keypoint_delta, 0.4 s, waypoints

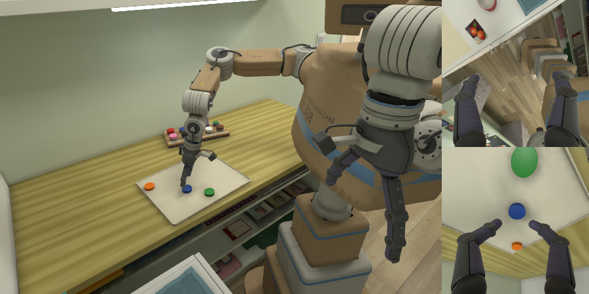R -143 603 771, -23 97 5, -18 1 -98, 48, tips 0 -32 146, 0 32 147. L 193 292 289, 0 100 0, -17 0 98, 126, tips 0 75 146, 0 -74 147. Base. Camera 661, -2 52 85, 100 3 0

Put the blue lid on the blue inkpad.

R499510496498500495499500504t500500500i500499500 L500500500 B500500501
